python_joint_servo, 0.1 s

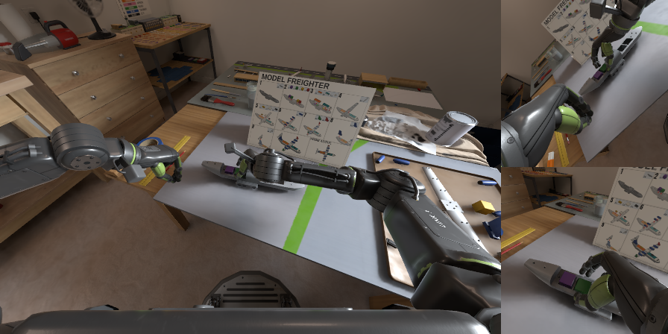R joints 64 24 -80 111 26 -75 109, 489 41 65, 11 48 -87, 98 -21 1, 39, tips 15 20 124, 24 72 125, 6 76 125, -10 42 61, -22 39 55. L joints 97 77 -96 132 76 -56 28, 395 223 141, 0 -1 -100, -84 54 -1, 0, tips 15 -41 124, 24 -49 125, 6 -50 125, -10 -41 61, -21 -40 55. Torso joints 277. Base. Head 0 49. Camera 99 1 534, 65 0 -76, 0 -100 0
right.servo_j([1.116, 0.425, -1.401, 1.936, 0.446, -1.314, 1.897])
right.gripper.move(0.039)
right.move_thumb(0.015, 0.020, 0.124)
right.move_index(0.024, 0.072, 0.125)
right.move_middle(0.006, 0.076, 0.125)
right.move_ring(-0.010, 0.042, 0.061)
right.move_little(-0.022, 0.039, 0.055)
left.servo_j([1.695, 1.338, -1.668, 2.309, 1.326, -0.969, 0.486])
left.gripper.move(0.000)
left.move_thumb(0.015, -0.041, 0.124)
left.move_index(0.024, -0.049, 0.125)
left.move_middle(0.006, -0.050, 0.125)
left.move_ring(-0.010, -0.041, 0.061)
left.move_little(-0.021, -0.040, 0.055)
torso.move(0.277)
base.move(0.000, 0.000, 0.000)
head.move(-0.001, 0.860)

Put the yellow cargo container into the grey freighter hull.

right.servo_j([1.140, 0.418, -1.382, 1.946, 0.478, -1.344, 1.886])
right.gripper.move(0.038)
right.move_thumb(0.015, 0.020, 0.125)
right.move_index(0.023, 0.072, 0.125)
right.move_middle(0.006, 0.074, 0.126)
right.move_ring(-0.010, 0.040, 0.065)
right.move_little(-0.021, 0.039, 0.057)
left.move_thumb(0.015, -0.044, 0.123)
left.move_index(0.023, -0.047, 0.124)
left.move_middle(0.006, -0.048, 0.124)
left.move_ring(-0.010, -0.042, 0.061)
